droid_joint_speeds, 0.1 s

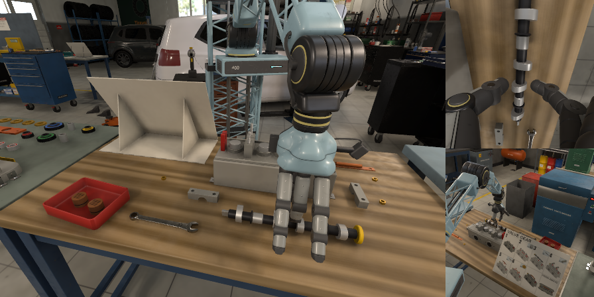R joints 10 62 6 66 -7 53 21, 902 -100 76, -1 -1 -100, 92 -40 -1, 35, tips 0 -30 175, 30 125 157, 0 28 178, -30 125 157. Torso joints 579. Base. Camera 1221 -312 394, -87 16 -47, 18 98 0

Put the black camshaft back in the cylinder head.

[0.00, 0.01, 0.00, -0.01, 0.00, -0.01, 0.00, 0.77, 0.000, 0.000, 0.000, 0.000, 0.000, 0.000, 0.000, 0.000, 0.000, 0.000, 0.000, 0.000, 0.000, 0.000, 0.000, 0.00]
